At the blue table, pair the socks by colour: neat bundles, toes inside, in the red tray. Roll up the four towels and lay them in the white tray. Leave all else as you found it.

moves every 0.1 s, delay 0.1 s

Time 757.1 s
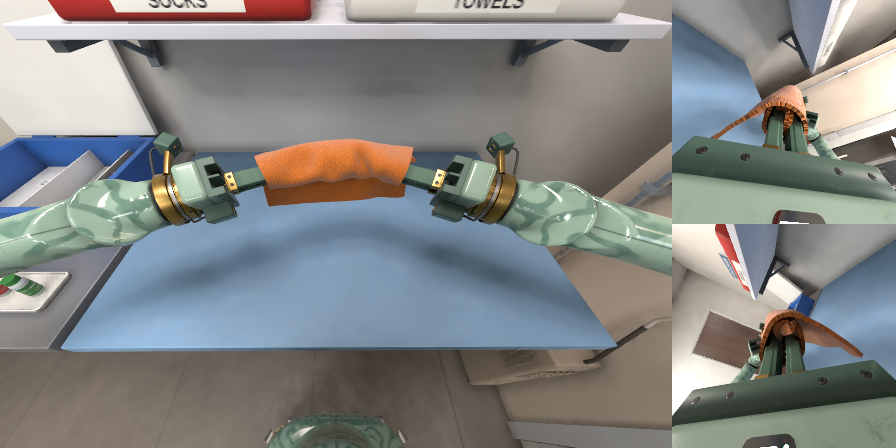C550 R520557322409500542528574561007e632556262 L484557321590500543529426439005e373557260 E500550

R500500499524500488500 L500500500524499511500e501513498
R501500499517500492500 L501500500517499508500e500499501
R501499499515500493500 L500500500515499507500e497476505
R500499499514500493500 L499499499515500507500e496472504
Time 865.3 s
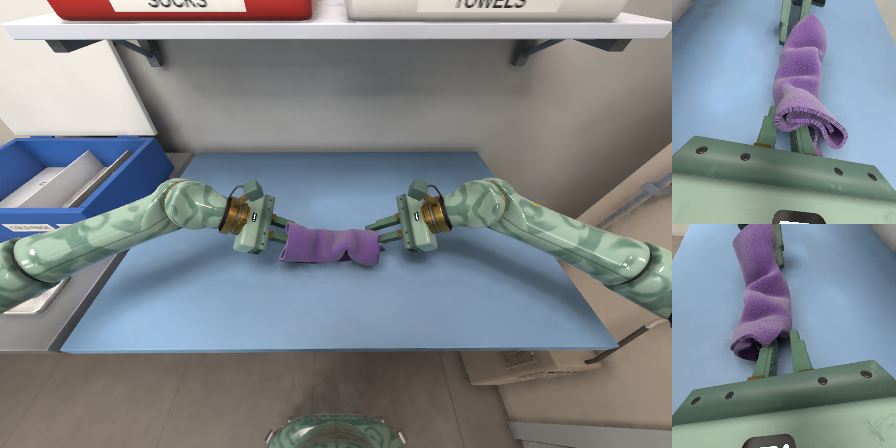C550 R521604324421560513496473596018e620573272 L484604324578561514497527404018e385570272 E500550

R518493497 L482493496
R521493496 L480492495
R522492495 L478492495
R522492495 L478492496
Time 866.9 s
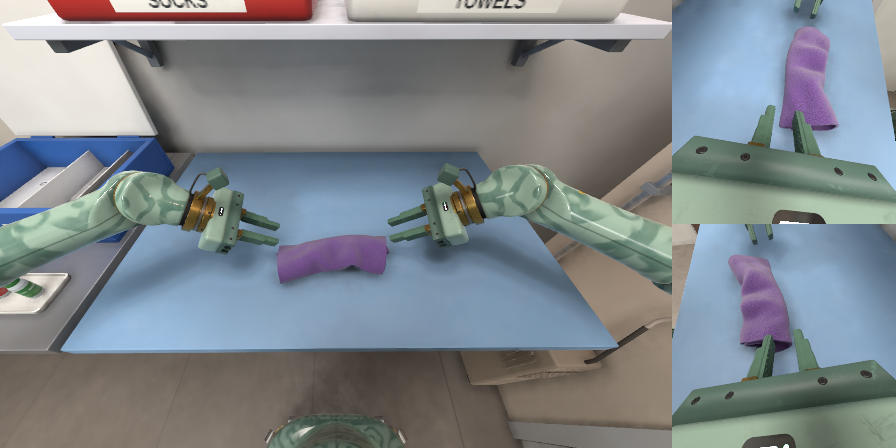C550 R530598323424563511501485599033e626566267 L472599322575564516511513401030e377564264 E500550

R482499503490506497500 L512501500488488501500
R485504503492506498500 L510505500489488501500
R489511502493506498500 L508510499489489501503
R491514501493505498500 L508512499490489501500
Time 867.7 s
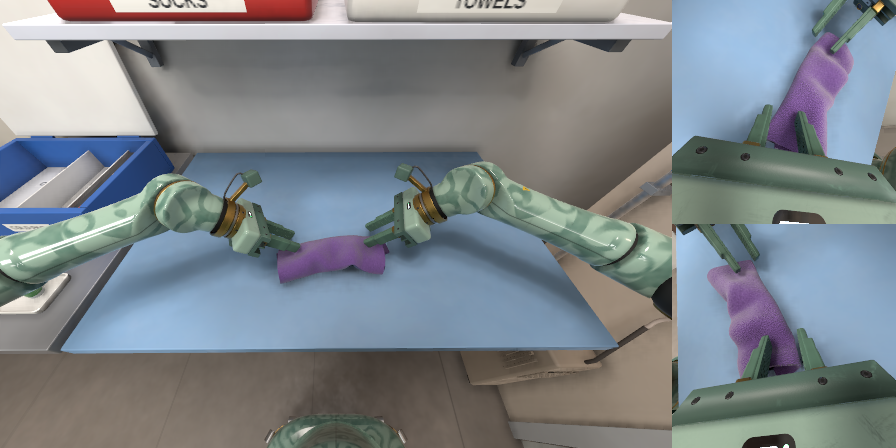C550 R520605325429570507517507598037e616570278 L480606322568571518541484410033e383568272 E500550

R499502500499501499500
R500500499 L500499499500500500500
hold
hold
hold
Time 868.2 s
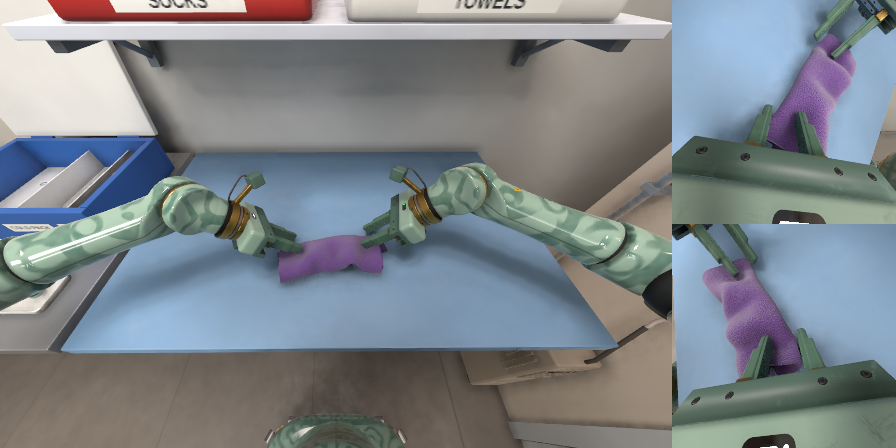C550 R519607326431572506519510598037e615571279 L481607322567572518546480413033e384569272 E500550

R500502502 L500502502
R500504504 L500504505
R500504503 L501504504
hold
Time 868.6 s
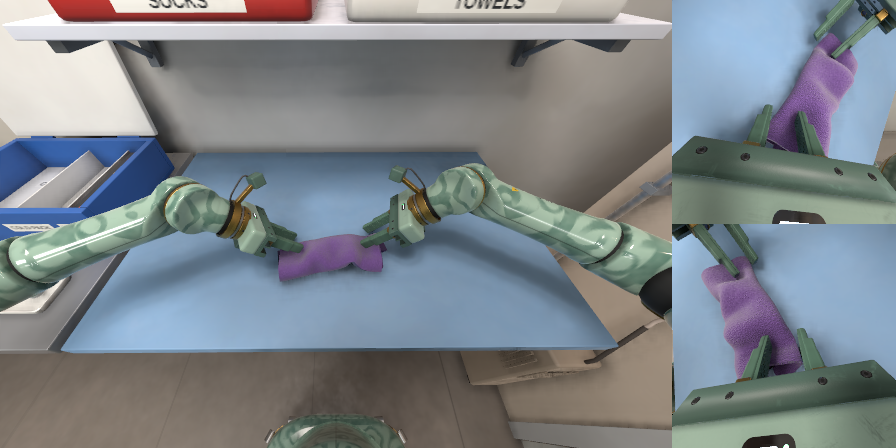C550 R519608327430572506519510598037e614571280 L481608323567572518546480413033e385570273 E500550

hold
R500501501
hold
hold
L500501500
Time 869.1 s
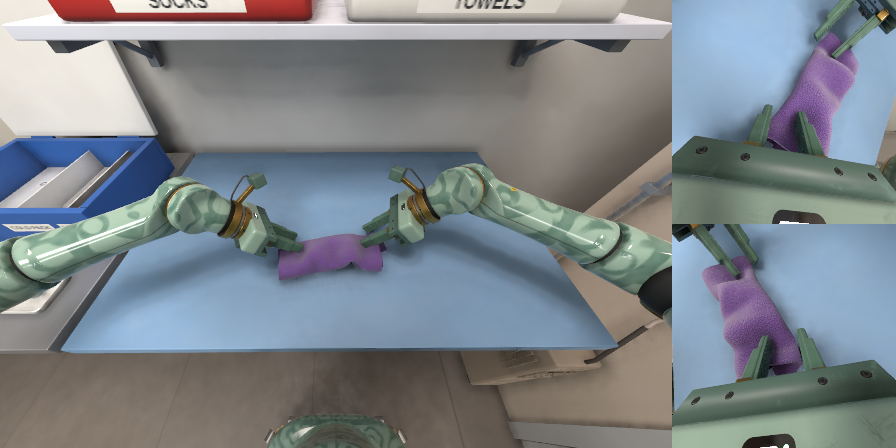C550 R519608327430571506519510598037e614571280 L481609324567572518546480413033e385570273 E500550

R500502500
L500501500
L500501500
hold
L500501500
R500501500500501499491 L500501499500500500495
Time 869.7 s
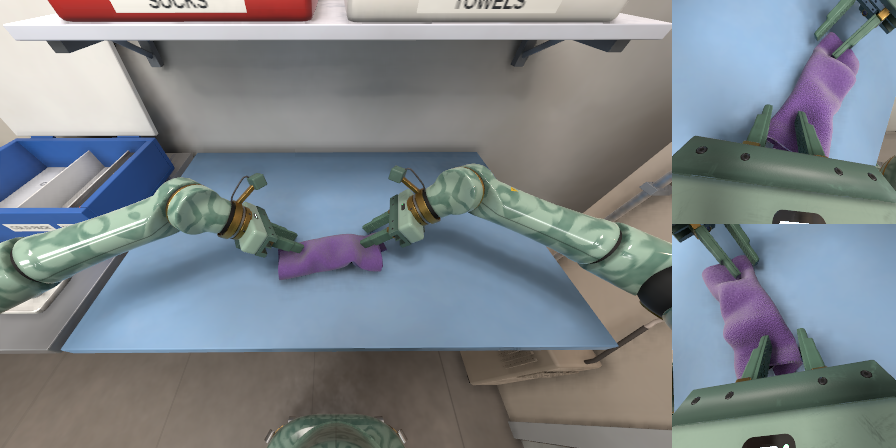C550 R519608327430571506519510598037e614571280 L481609324567572518546480413033e385570273 E500550

R500501499
R500501498501500499493 L501501499500500500493
R500502498 L501502498
R500502498500500500494 L501502497500500500494
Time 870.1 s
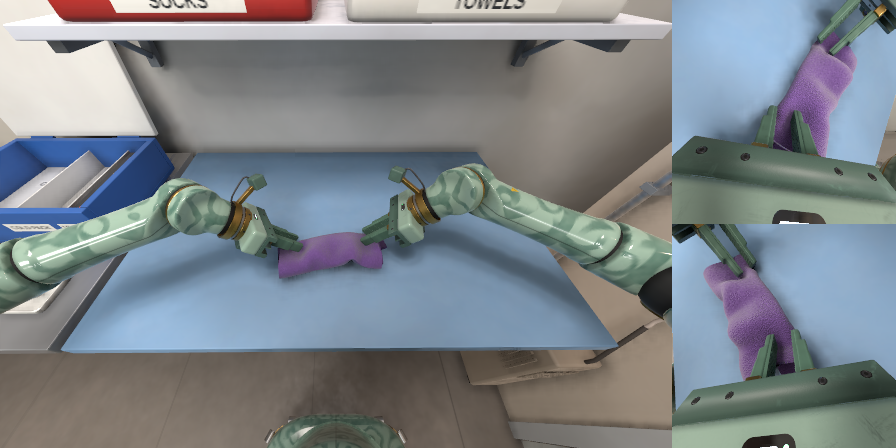C550 R519608327431572506519510598021e614571280 L481609323567572518545479413021e385570273 E500550

R500502497 L501501497
R500502498500500500492 L501501498500500500492
R500502498500500499492 L501502499500500500492
R500502499500500499495 L501502499
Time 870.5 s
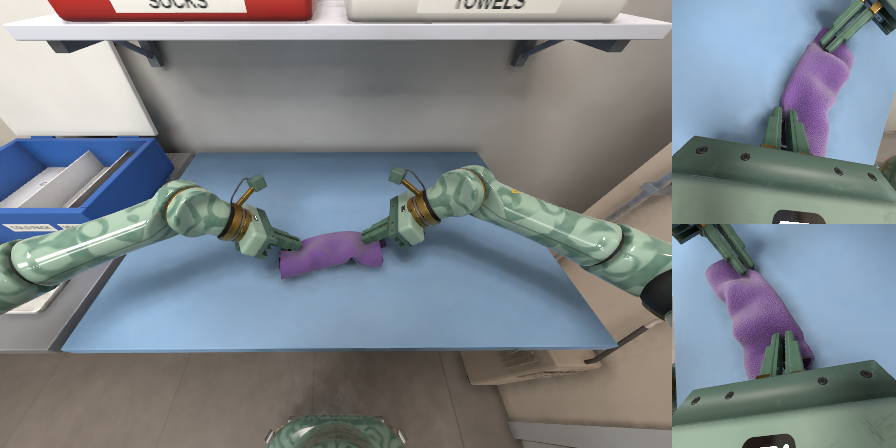C550 R519608326430571506519510598006e615571279 L481609323567571518545480413008e384570272 E500550

hold
hold
R500501500
hold
R500502500
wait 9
R500501500
hold
R500502500
hold
hold
hold
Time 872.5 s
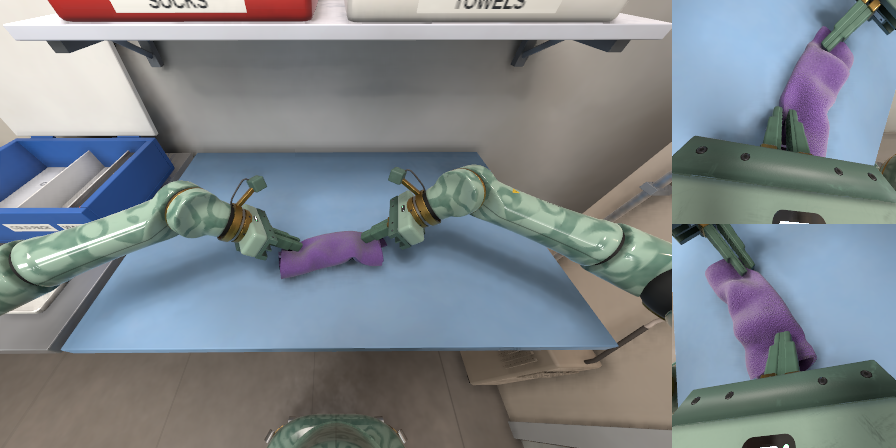C550 R518608326431572506519510598000e614571279 L481609322568571519545480413008e384570272 E500550

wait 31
R502489505497502500530
R503480510493505500540
R503486513492505500500
R502499512493503500500
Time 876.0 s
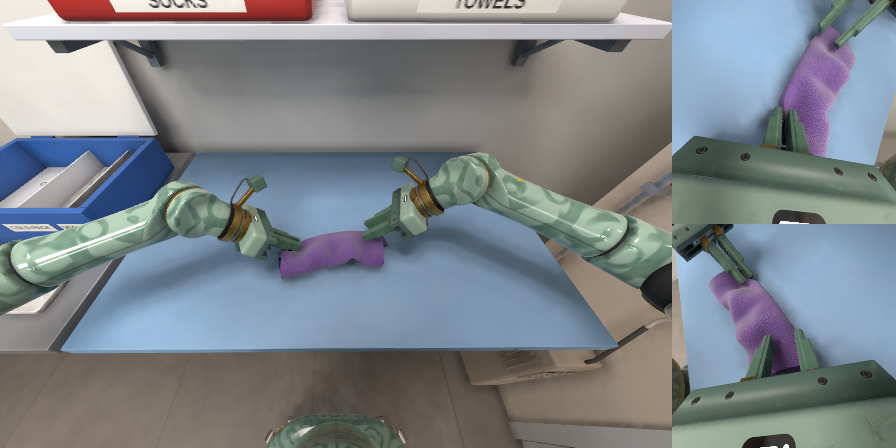C550 R519603328431572505524516596040e614569281 L481609322568571519545480413008e384570272 E500550

R501508507495501500500
R501512502
R501514500499499500500
R500514500499499500500
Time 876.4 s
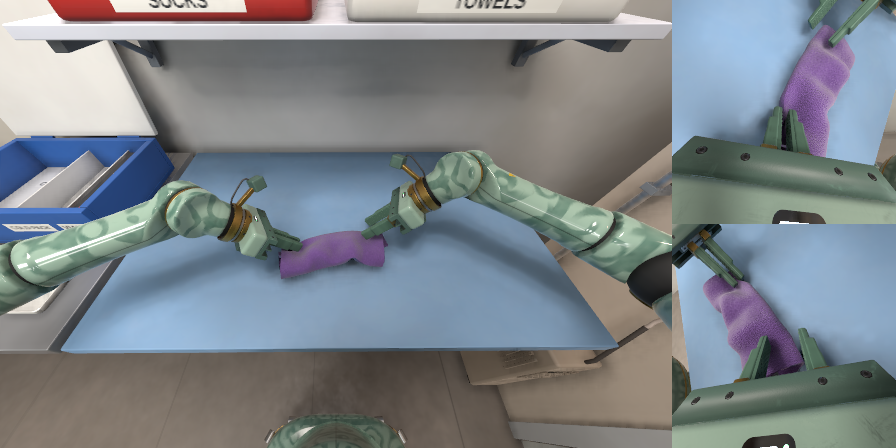C550 R520607331431572501525522594040e612570283 L481609322568571519545480413008e384570272 E500550

R500509500
hold
hold
hold
R500502498500500500492
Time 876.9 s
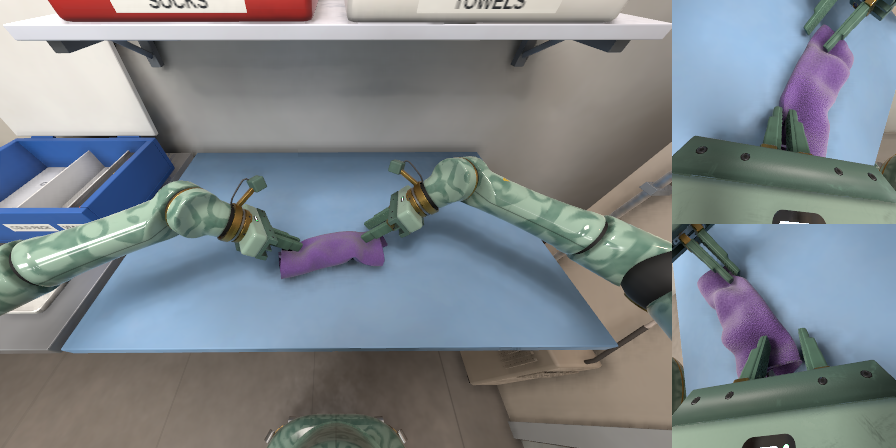C550 R520609331431572500524523594041e611571282 L481609322568571519545480413008e385570272 E500550

R499502496500500499484
R499502496500500499500
R499502496500500499490
R499502495
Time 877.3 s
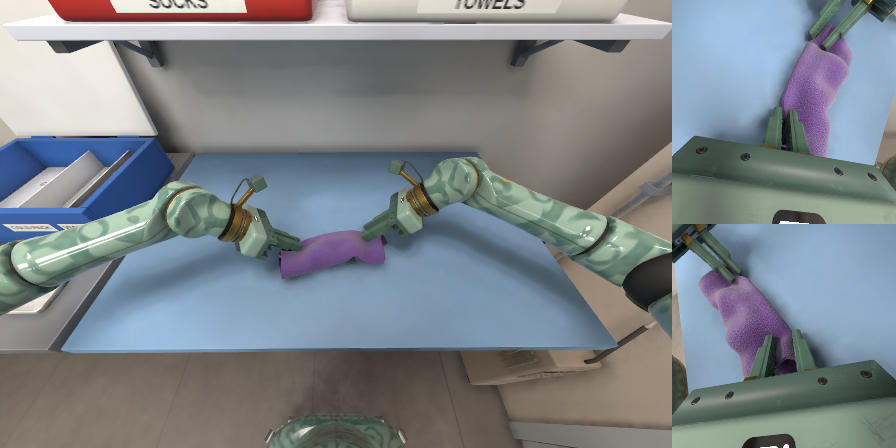C550 R519609330430572499524524594016e611571282 L481609322568571519545480413008e384570272 E500550

R499503496500500499493
R499503495
R499503495500500500495
R499503496500500500495
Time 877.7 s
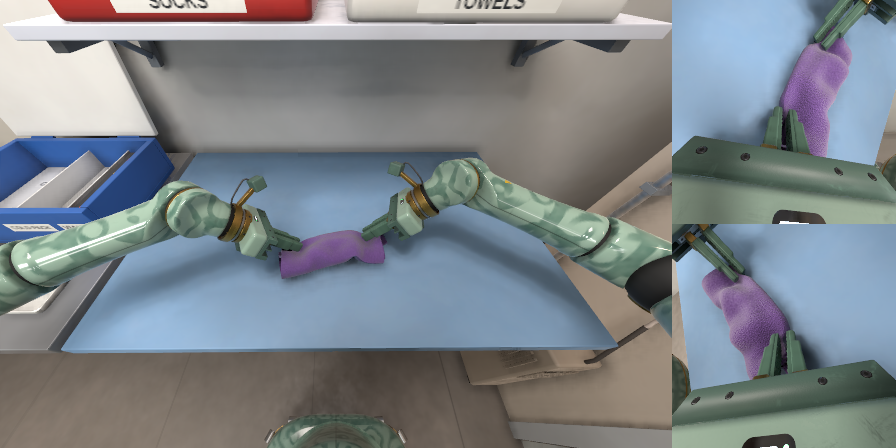C550 R519609328431572500524524594006e612571282 L481609322568571519545480413008e385570272 E500550

hold
hold
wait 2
R500493497503499499500 L501490499502502502500
R500481496505498499500 L501478498504505502500
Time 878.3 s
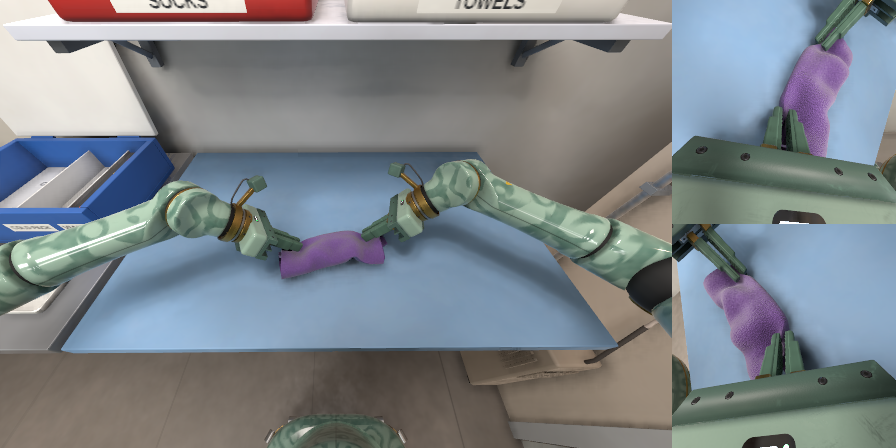C550 R519608328430572500524523594006e612571281 L481609322567571518545480413008e384570272 E500550

R500468494507498500500 L502466497505506501500
R501458493507498502500 L502458496506506499495
R502454492507498502500 L502454496506506499500
R502454492507498503500 L502455496506506499500
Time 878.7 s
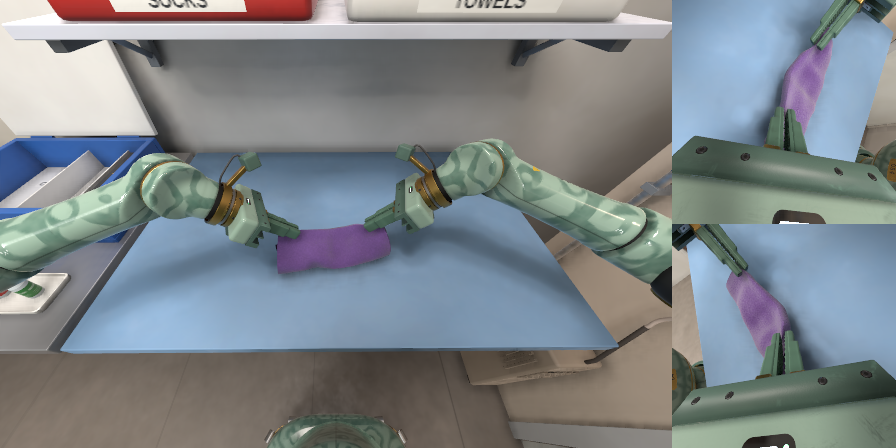C550 R519594325430571505521514597006e615567281 L482594321568570519538487408004e384565274 E500550

R501455492507499503500 L502455496506506498500
R501454492506499503500 L502454496506505498500
R501451492505500503500 L502452494505504498500e499479505
R501449491504501503500 L502450494504503497500
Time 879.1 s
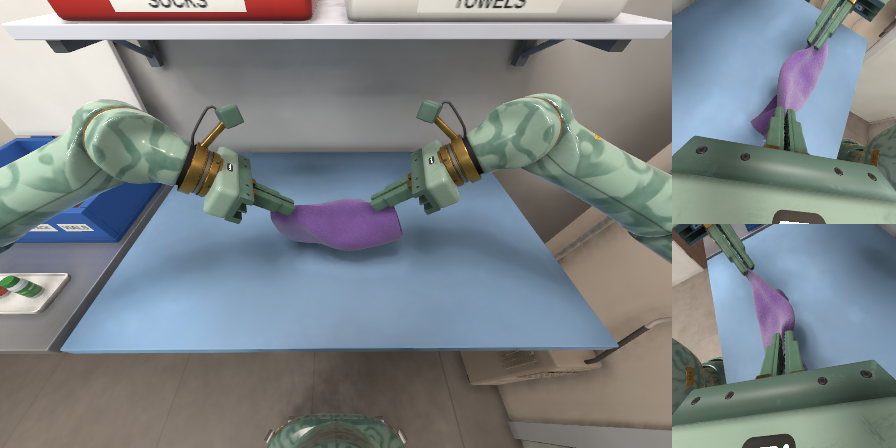C550 R520575322427568511520505598005e618560280 L483574320571568519531495405004e383558276 E500550

R501449491503501503500 L502448494503502496500
R501449492502501503500 L501449494502502497500
R501448492502501504500e501477503 L501449494502502497500
R501448491503501504500 L502448494503502497500
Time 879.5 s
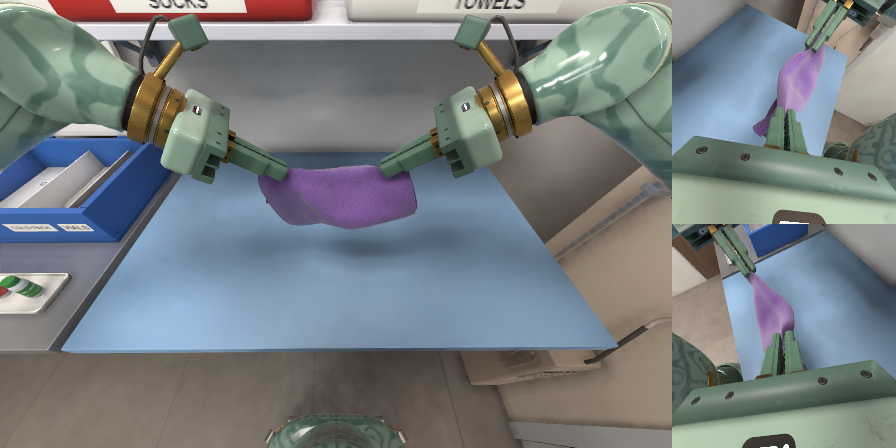C550 R521553319425564515522502598005e619552281 L483553318575564520528497404004e383550278 E500550

R501448491503501503500 L502448493503502497500
R501452492502501503500 L501452494503502497500
R500469495 L501470496
R500489498501500501500 L501489498
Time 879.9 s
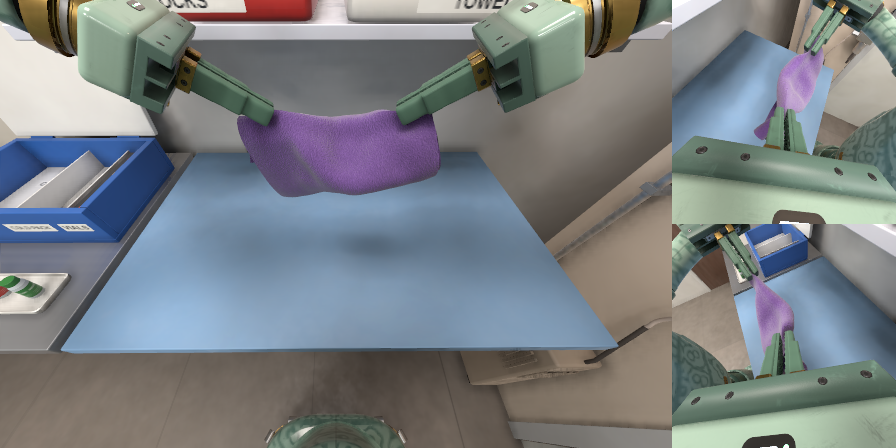C550 R521533316422560519523500597005e619542283 L484532315578560521526500403004e386541282 E500550

hold
hold
hold
hold
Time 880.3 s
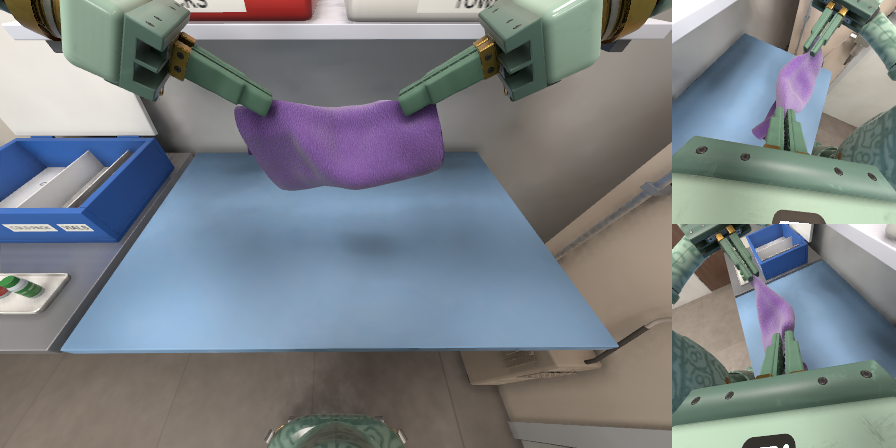C550 R521532316422560519523500597005e618541283 L484531315578559521526500403004e387540282 E500550

R501498499500500500507 L498500500
R502497499500500500490 L497499500500500499500
R503497499501500501500 L496499499
R503498500 L497499499501501499500
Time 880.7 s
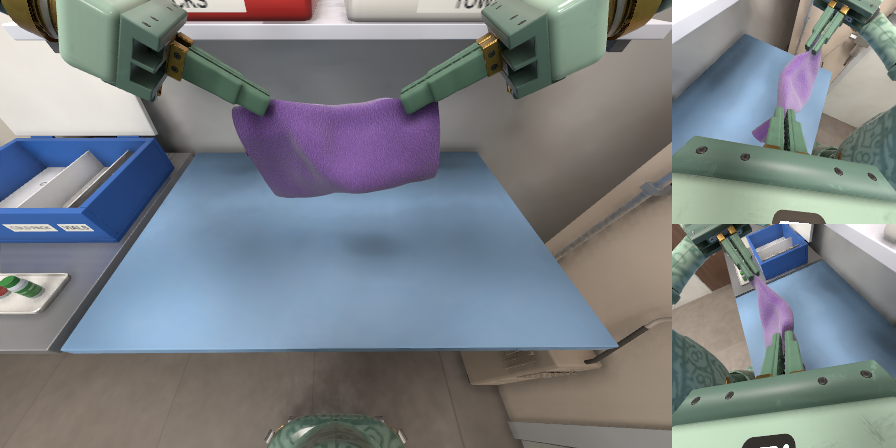C550 R522531315422559519523500597005e618541283 L483531315578559521526500403004e386540282 E500550

R502498500
hold
hold
hold
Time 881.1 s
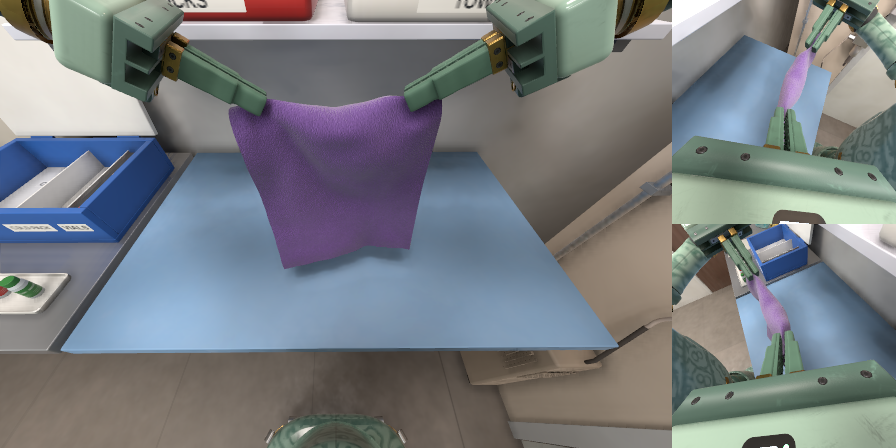C550 R522531316421559519523500597005e619541282 L483531315579558520525500403004e385540281 E500550

hold
hold
R500485499 L499485499
R500473499 L499473499
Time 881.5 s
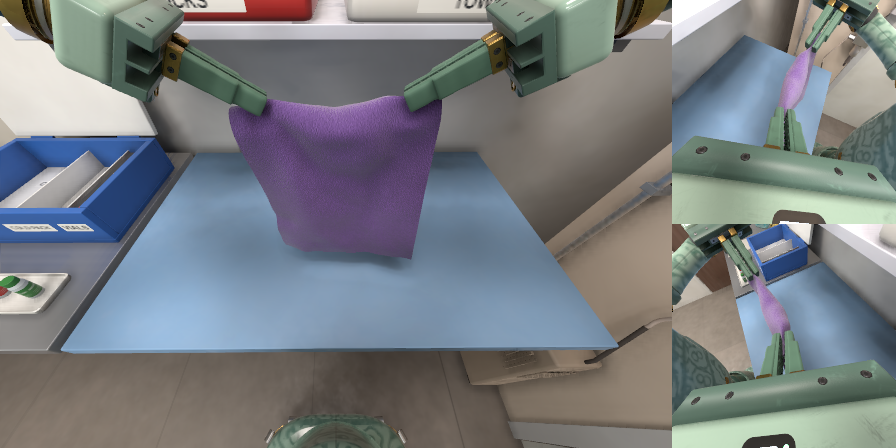C550 R522530316421559519523500597005e619541282 L483531315579558520525500403004e385540281 E500550

R500478498 L500478498
R500503499 L501502499
R500562502 L500562502
R500601502 L500601502e477551474
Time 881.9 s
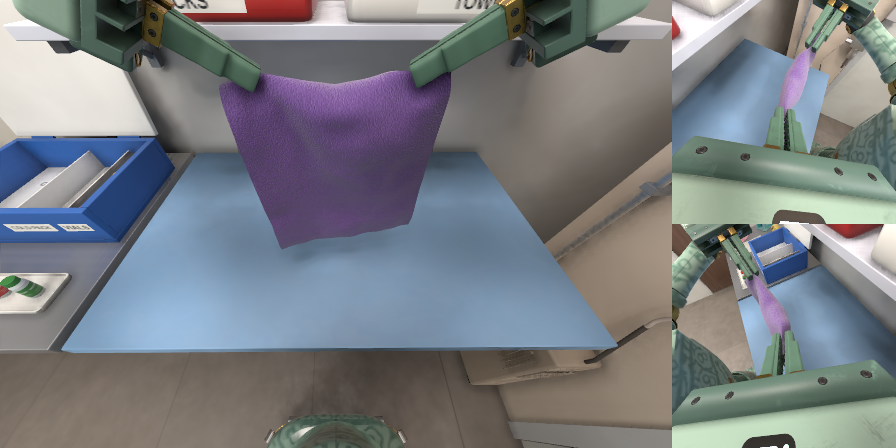C550 R522528316421559519523499597005e618537284 L483528316579558521525501403004e387537283 E500550

R500534500 L500534500
R501440497 L499439497
R501428494 L499428495
R499471496 L500471496
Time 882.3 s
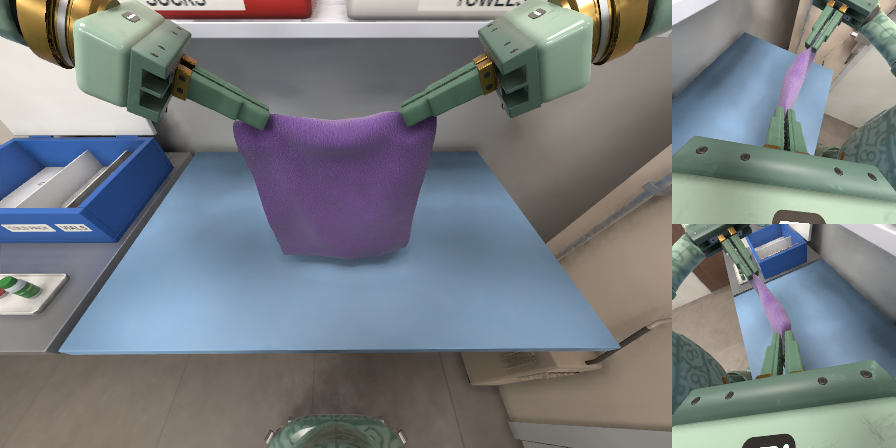C550 R522535316421559519523500597005e620544281 L482535315579558520525500403004e384542279 E500550

L501498501
hold
hold
hold
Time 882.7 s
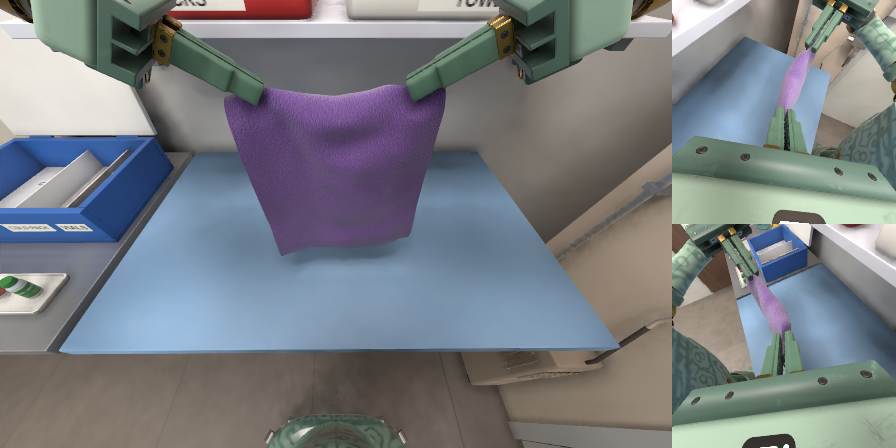C550 R522528315421559519523500597005e618540283 L483528315579558520525500403004e386538281 E500550

hold
hold
R501500500 L500500500
L500500500
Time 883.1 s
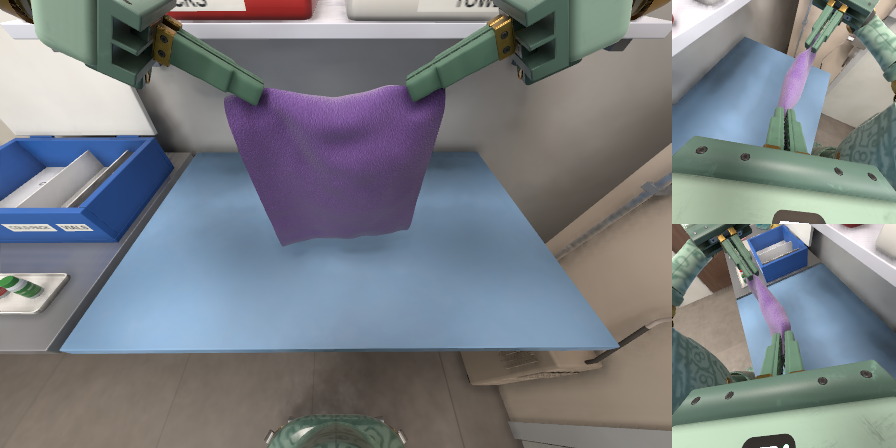C550 R522528315421559519523500597005e618540283 L483528315579558520525500403004e386538281 E500550

R500500500
hold
hold
hold
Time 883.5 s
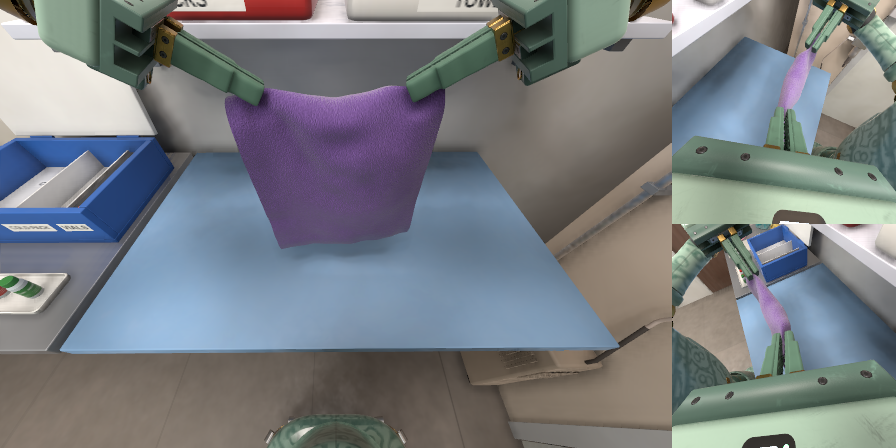C550 R522528316421559519523500597005e618540283 L483529315579558520525500403004e386539281 E500550

hold
hold
hold
hold
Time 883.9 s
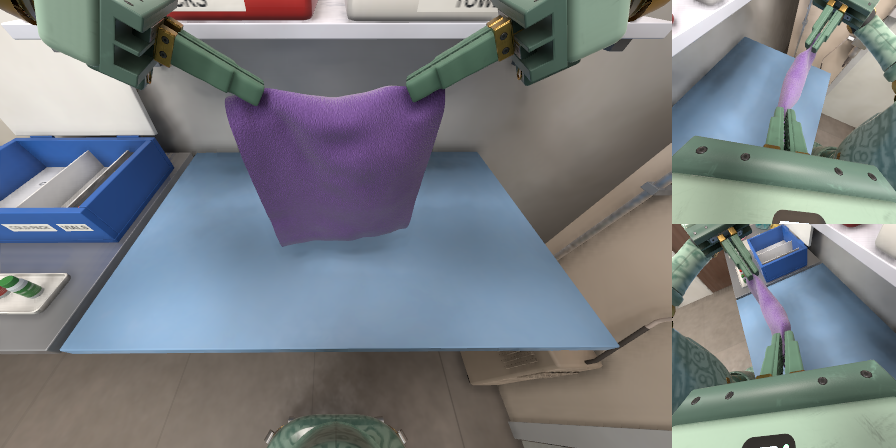C550 R522528316421559519523500597005e618540283 L483529315579558520525500403004e386539281 E500550

hold
hold
hold
hold
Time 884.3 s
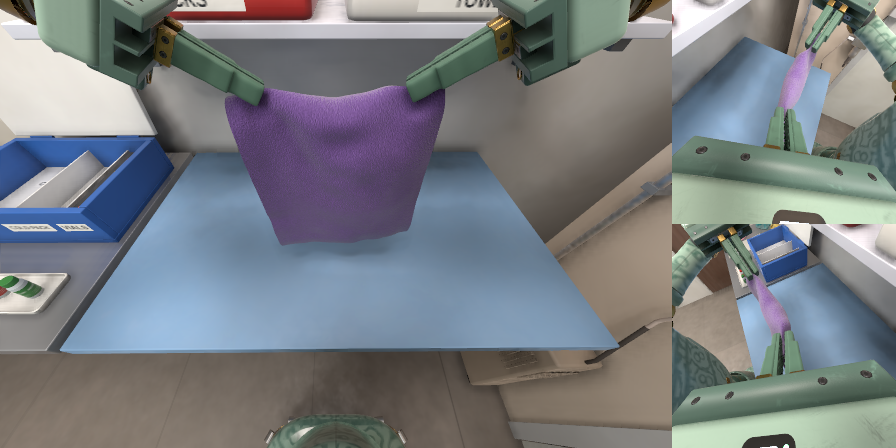C550 R522528316421559519523500597005e618540283 L483529315579558520525500403004e386539281 E500550

hold
hold
hold
hold
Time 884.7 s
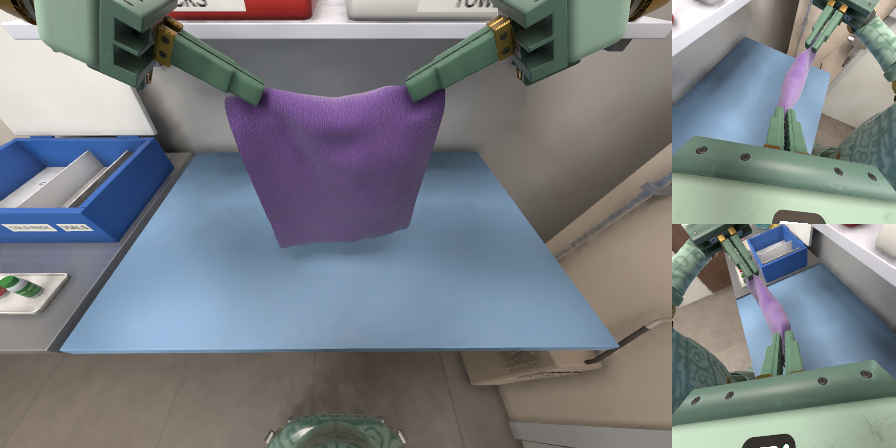C550 R522528316421559519523500597005e618540283 L483529315579558520525500403004e386539281 E500550

hold
hold
hold
hold
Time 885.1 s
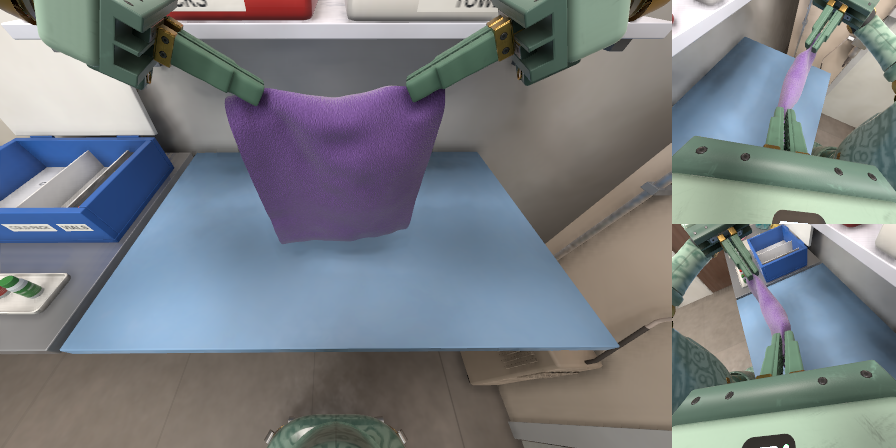C550 R522528316421559519523500597005e618540283 L483529315579558520525500403004e386539281 E500550

hold
hold
hold
hold
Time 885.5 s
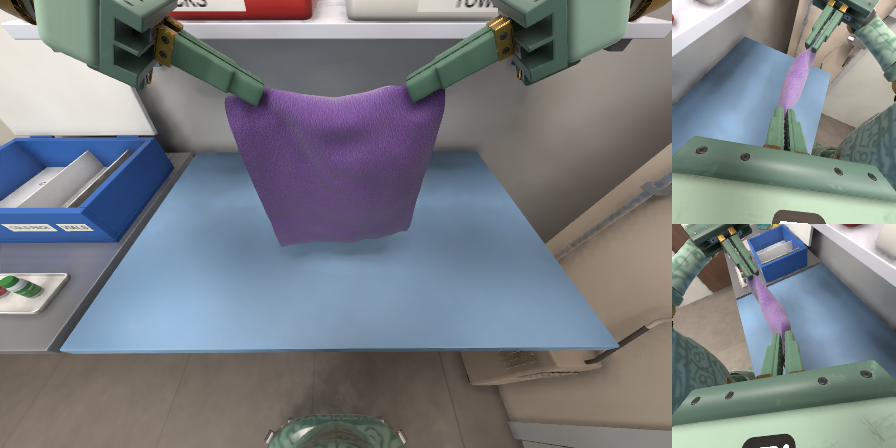C550 R522528316421559519523500597005e618540283 L483529315579558520525500403004e386539281 E500550

hold
hold
hold
R500512495 L499512495
R501525492 L499525492500500501500
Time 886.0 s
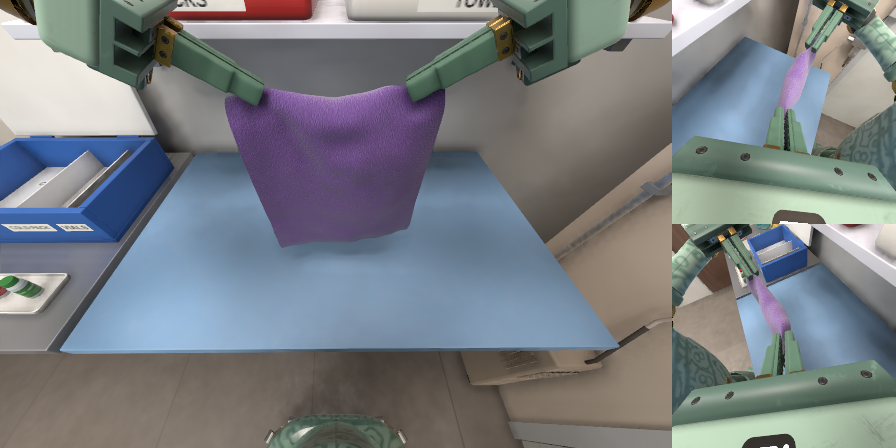C550 R522529316421559519523499597005e618540283 L483529315579558521525500403004e386539281 E500550

R501533496 L500533496
R500535505499500500500 L500535504
R500535519499501500500 L500536518499499500500
R500535530500502499500e498513500 L500535530500498500500
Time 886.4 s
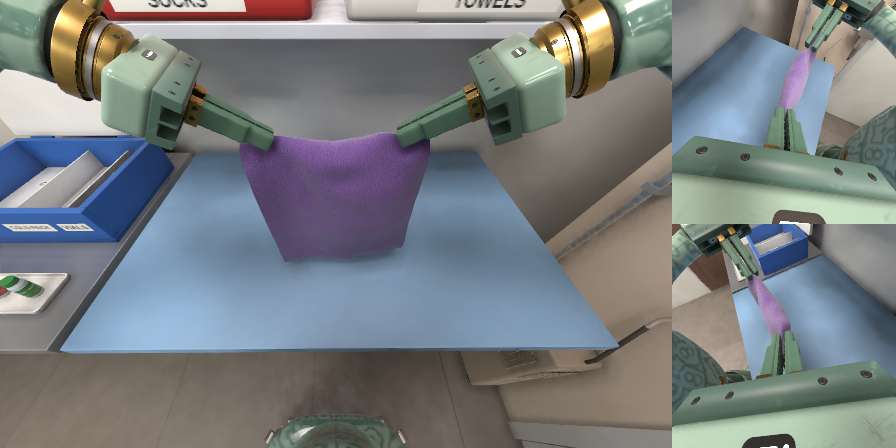C550 R522543316421559518523500597005e621547280 L482543315578559520525500403004e383545278 E500550

R500539537500503499500 L500538538500497500500
R500544541501504500500 L500543541500497500500
R500551542500505499500 L500550541500496501500
R500555541500505498500 L499554541500495502500
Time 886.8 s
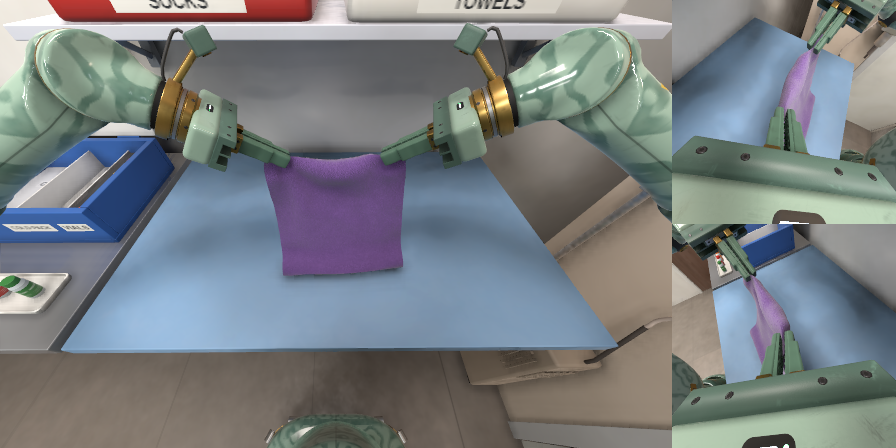C550 R522558330422559521526501597005e619555281 L483558329578559522528499404004e385554280 E500550

R500557540500505497500 L499556540500494502500
R500557540500506497500 L499557541500494503500
R500555542500506497500 L500555543500495504500
R501550544499506496500 L500550545499495504500
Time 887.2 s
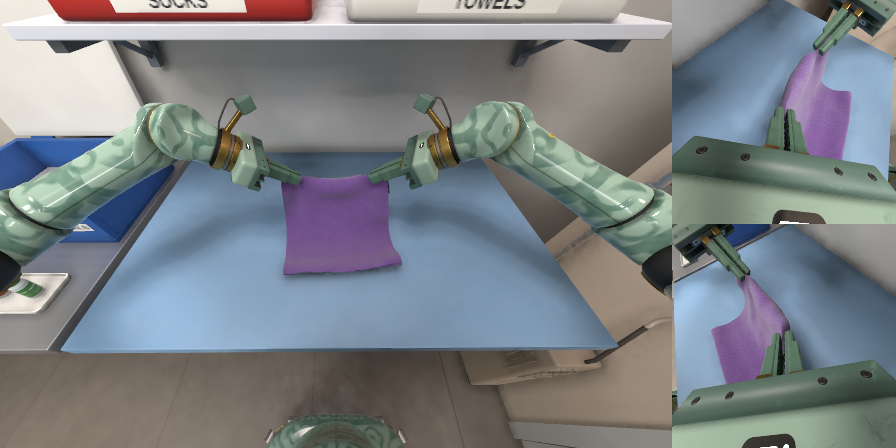C550 R522585349426562525533501595005e613564284 L482585349574562527535499406004e391563283 E500550

R501543546499506495500 L499542546499494504500
R500534546499506495500 L499534546499494505500
R499524543499505496500 L500524543499495504500
R500517539499504497500 L500516539499496503500
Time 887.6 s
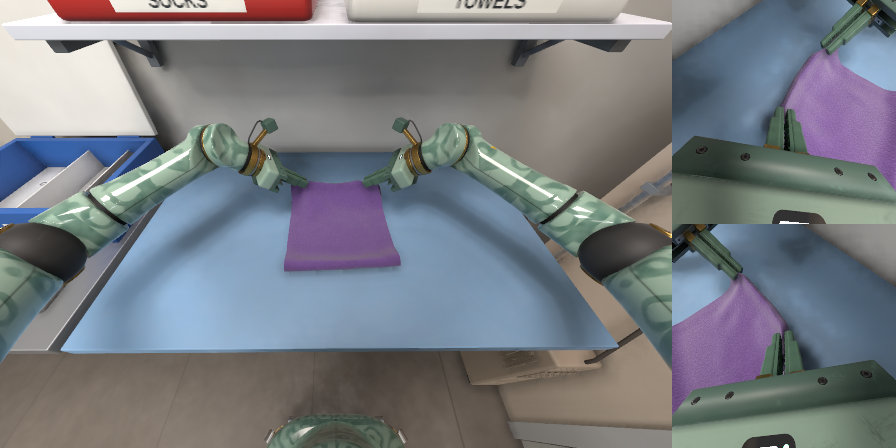C550 R522602368431567529539501592005e601569291 L482602368568567530541499409004e403568290 E500550

R500510532500504498500 L500509532500496502500
R500504525 L500504525
R500500514 L500501515501498500500
R500498505 L500498506
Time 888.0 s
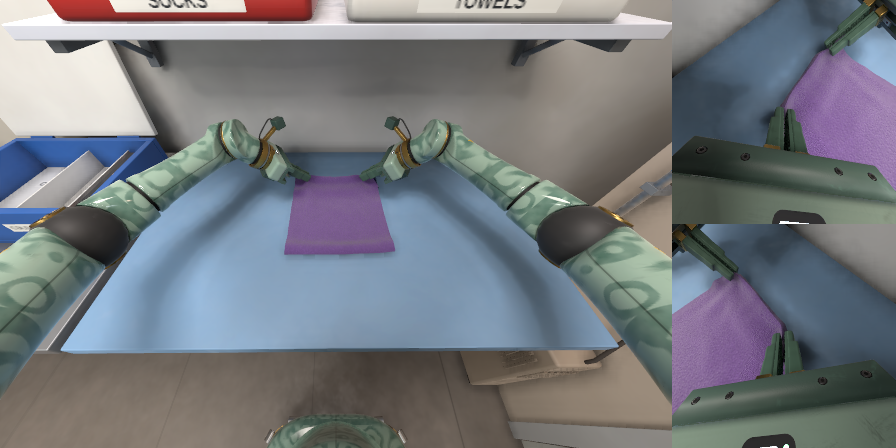C550 R522607380434568530542501591005e588568297 L482607380566569532544499410004e415568296 E500550

hold
R500499499500501500500
L500499500500499500500
R500499500
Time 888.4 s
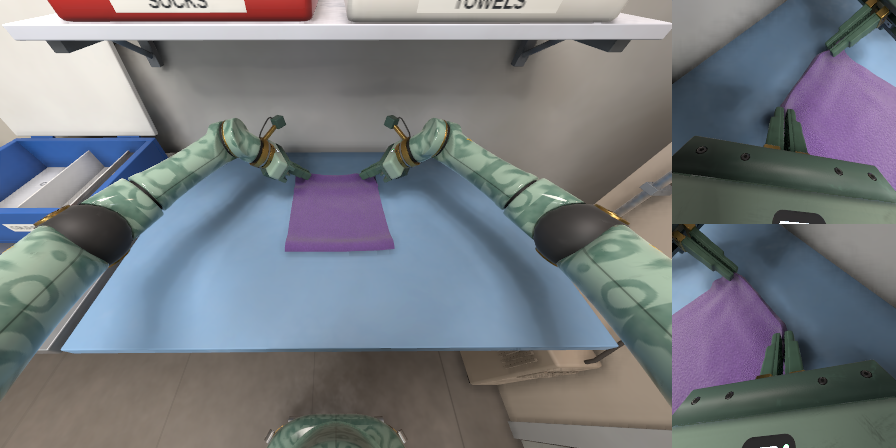C550 R522607381434568531543500590005e587567298 L482607381565568533545500411004e416567297 E500550

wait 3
L500499499
R500498499 L500498499
hold
hold
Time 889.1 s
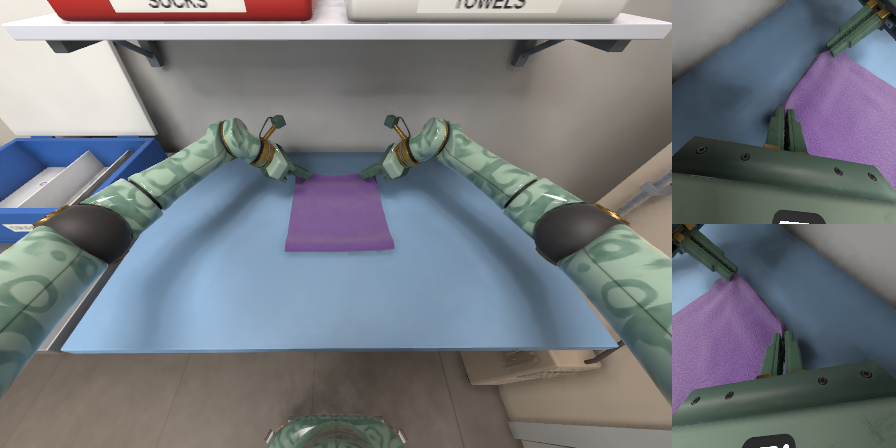C550 R521606381434568531543500590005e587567298 L482606380565568533545500411004e416567297 E500550

hold
R500500508505501500500 L500500508505499500500
R501501517510503500500 L500500517510498500500
R500501523513504500500 L500501523513496500500
R500500526514505501500 L500500526514495500500
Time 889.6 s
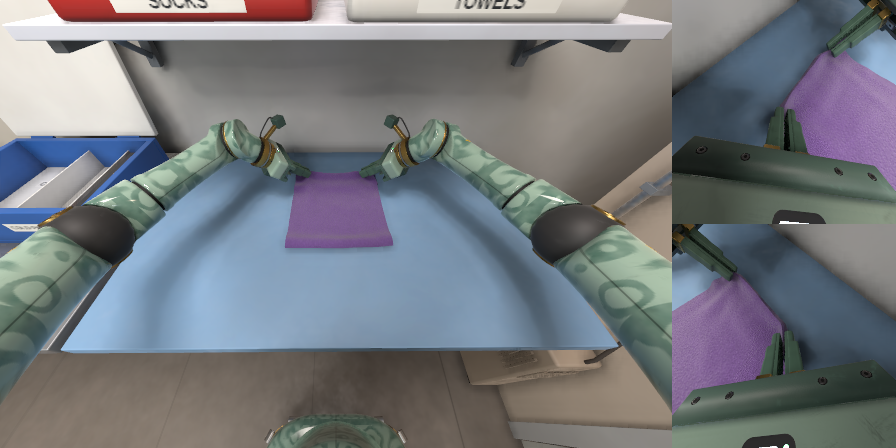C550 R522607384434566536544494590005e586568298 L482607384565566538546506411004e418568297 E500550

R499499526514504501500 L500499525514496499500
R500500523513503500500 L500499523513497499500
R500499514508502500500 L499499514
L500499505503499500500
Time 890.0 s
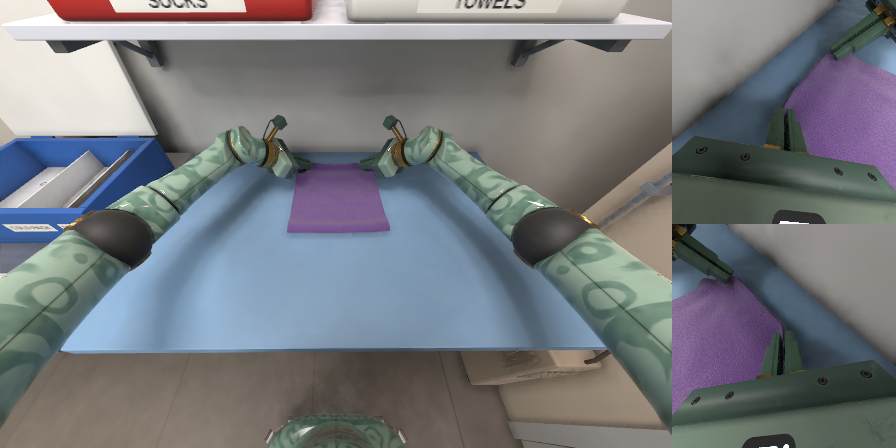C550 R521607395436557551548479585005e580571299 L482607394563557553550522416004e423571298 E500550

hold
R500499499501500500500
hold
R500500500500500500519 L500499499501500500520
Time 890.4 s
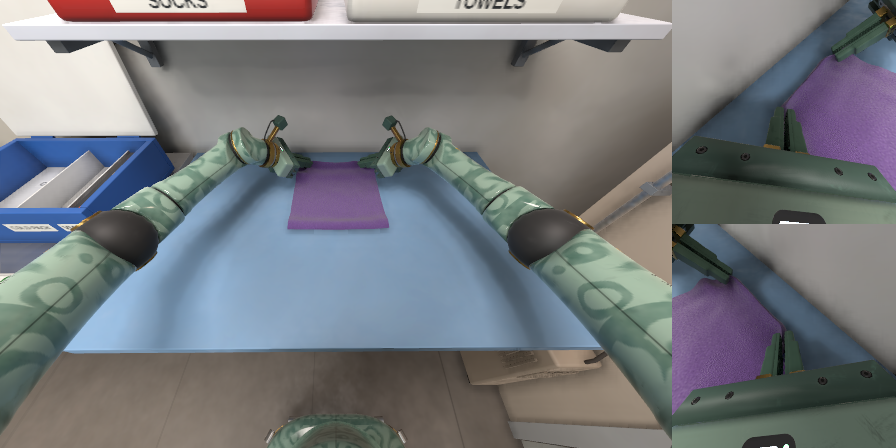C550 R521607396436556553549476584005e579571299 L482607396563556554551524417004e424571298 E500550

hold
hold
hold
R501498499501500500504 L499499500500500500504
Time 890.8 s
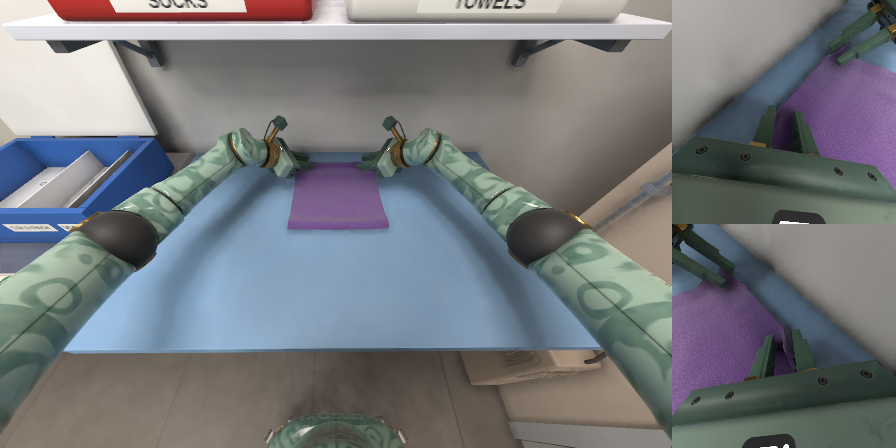C550 R521607396436556553549477584024e579571299 L482607396563555555551524417024e423571298 E500550

R502493500 L498494501
R504487500500500500504 L496487500500500500504
R512479493 L488479492
R518475483 L482476482
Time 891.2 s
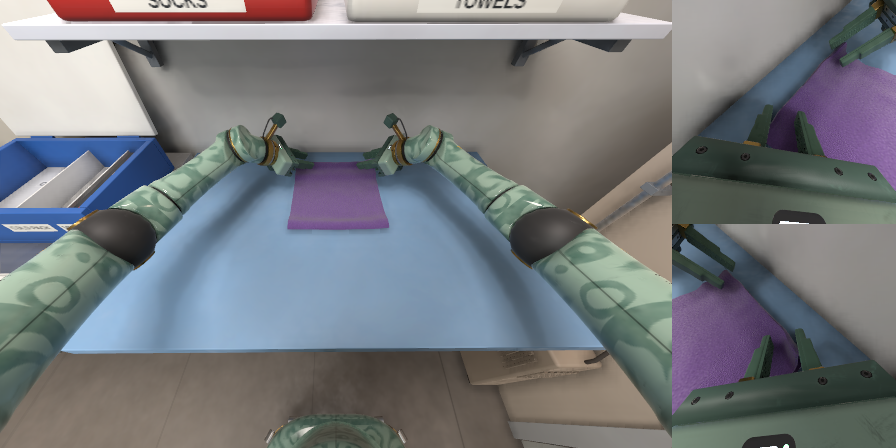C550 R522604396436555553549476584032e580570299 L481604396563555555551524417032e423570298 E500550

R515479477500498500500 L486479476499502500500
R507486474500495500504 L494485474499505500505
R503488472499493500500 L497488472499507500500
R502486467499492500503 L498487467499508500503
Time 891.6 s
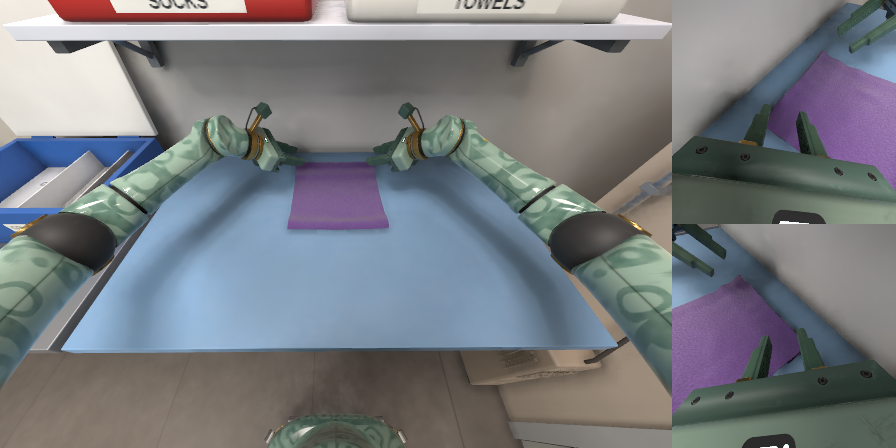C550 R528596388435556552547476585036e594569295 L476596388564556553549524416037e410569294 E500550

R502485462499491500500 L498485462499509500500
R503486459499490500504 L498486459499510500503
R503488458499489500500 L497488458499511500500
R503490458499489500503 L497489457500511500503
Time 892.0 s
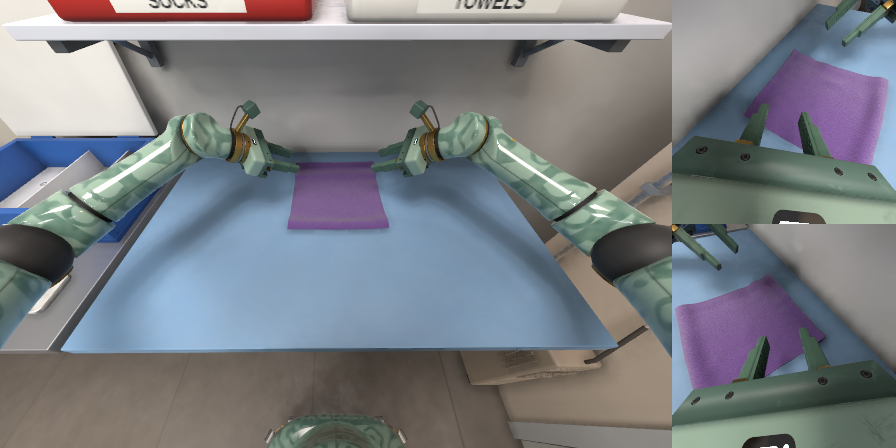C550 R529590373430556543537477590043e605568289 L475591373569556545538523411043e399567288 E500550

R503492458499490501500 L497491457500510499500e477495482
R503494458500490501500 L497494458499510499500
R503496461500490501500 L498497461499510499500
R503498464499491501504 L498498464499509499504
